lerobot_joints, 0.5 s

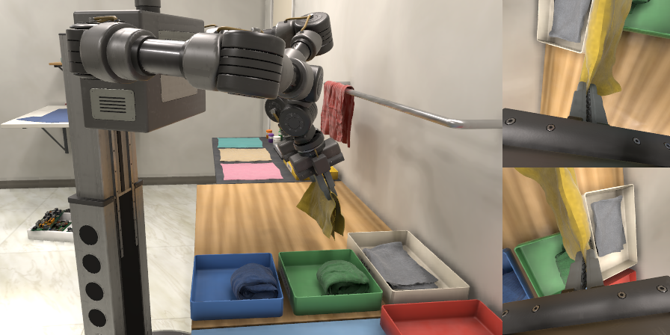R joints 88 21 -100 108 -64 -25 58, 545 -69 204, 36 24 -90, 83 35 43, 4. L joints 99 -1 -115 113 -78 -22 136, 490 57 204, 42 9 -90, -83 -35 -42, 3. Torso joints 818. Base. Camera 628 -1026 537, -27 92 -28, 96 28 1
{"right_j1.pos": 88.2, "right_j2.pos": 21.1, "right_j3.pos": -99.8, "right_j4.pos": 108.0, "right_j5.pos": -63.9, "right_j6.pos": -24.7, "right_j7.pos": 58.2, "right_grip.pos": 3, "left_j1.pos": 99.2, "left_j2.pos": -1.2, "left_j3.pos": -114.9, "left_j4.pos": 112.8, "left_j5.pos": -78.1, "left_j6.pos": -21.9, "left_j7.pos": 136.5, "left_grip.pos": 3, "t1.pos": 818.4, "forward.pos": 0.0, "left.pos": 0.0, "turn_left.pos": 0.0}

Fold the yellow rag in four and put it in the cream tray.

{"right_j1.pos": 87.3, "right_j2.pos": 22.8, "right_j3.pos": -99.5, "right_j4.pos": 102.8, "right_j5.pos": -58.9, "right_j6.pos": -25.5, "right_j7.pos": 49.6, "right_grip.pos": 0, "left_j1.pos": 102.2, "left_j2.pos": -4.1, "left_j3.pos": -120.5, "left_j4.pos": 106.0, "left_j5.pos": -72.1, "left_j6.pos": -21.1, "left_j7.pos": 132.2, "left_grip.pos": 0, "t1.pos": 815.8, "forward.pos": 0.0, "left.pos": 0.0, "turn_left.pos": 0.0}
